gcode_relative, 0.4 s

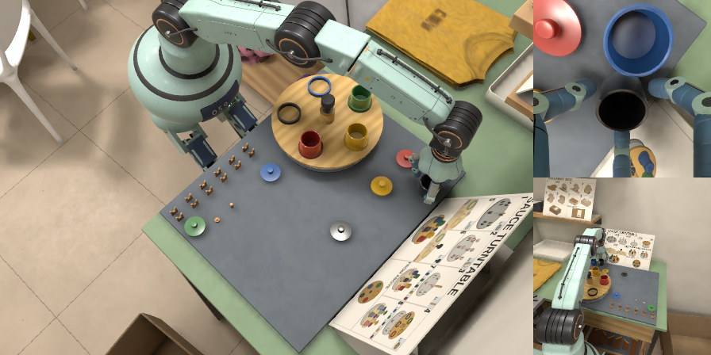R 645 136 52, 1 0 -100, 100 -3 1, 59, tips 0 -37 147, 32 19 147, -32 19 147. Base. Camera 797 -463 1171, -36 27 -89, 71 70 -7

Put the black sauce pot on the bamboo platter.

G91 G1 X0.0 Y0.0 Z0.0 A0.0 B0.0 C0.0 S31.2
M100 (thumb) 0.0 11.4 0.0
M100 (index) -9.5 -5.7 0.0
M100 (middle) 7.8 -4.6 0.1
